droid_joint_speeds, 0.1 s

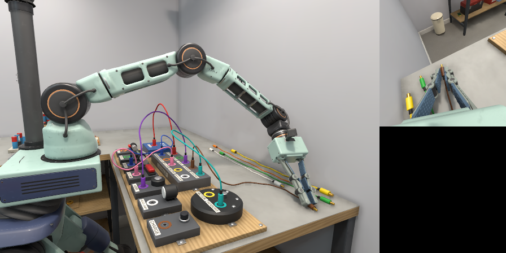R joints 6 65 -6 62 -44 65 -63, 621 -295 11, -15 -69 -71, -97 22 0, 11. Torso joints 302. Base. Camera 86 -690 309, 40 90 -17, 92 -40 1

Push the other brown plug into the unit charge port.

[0.00, -0.14, 0.00, 0.08, 0.01, 0.04, -0.05, 1.00, 0.002, 0.000, 0.000, 0.00]
